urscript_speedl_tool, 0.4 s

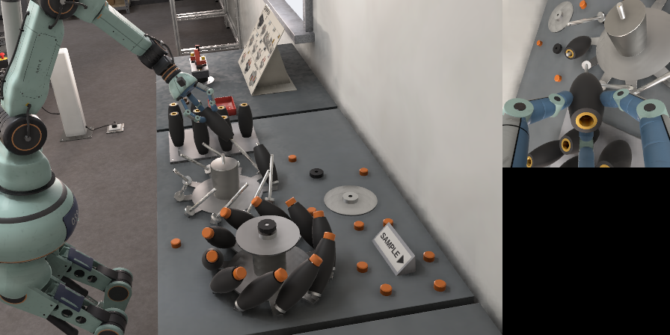R -185 707 1546, 63 70 -33, -73 68 8, 36, tips 0 -26 146, 22 14 146, -22 13 145. Base. Camera 895, -4 51 86, 100 7 0

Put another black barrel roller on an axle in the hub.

speedl(in_tool([0.000, 0.001, 0.099, 0.00, 0.00, 0.00]), a=5)
rq_move(217)
set_thumb([0.000, 0.000, 0.000])
set_index([0.000, 0.000, 0.000])
set_middle([0.000, 0.000, 0.000])
set_base([0.000, 0.000, 0.000])
